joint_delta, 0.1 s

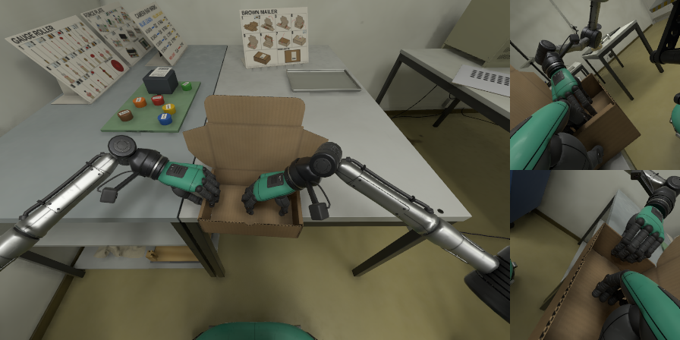R joints 51 39 -50 112 71 -71 -31, 443 -30 737, 1 0 -100, 10 99 0, 67, tips 15 6 124, 21 87 125, 4 87 125, -13 90 122, -28 92 108. L joints 42 47 -33 99 107 -78 -73, 452 127 757, -7 -33 -94, 16 93 -34, 3, tips 14 -41 121, 16 -59 124, 4 -60 123, -13 -59 120, -28 -62 109. Torso joints 152. Base. Head 0 34. Camera 192 1 1187, 66 0 -75, 0 -100 0

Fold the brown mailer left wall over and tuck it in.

R496498495490498502493501t500500500i500502500m500502501r500500500l500500500 L537497460523426497558497t505475488i504521491m500505497r500502499l500500500 B500500500
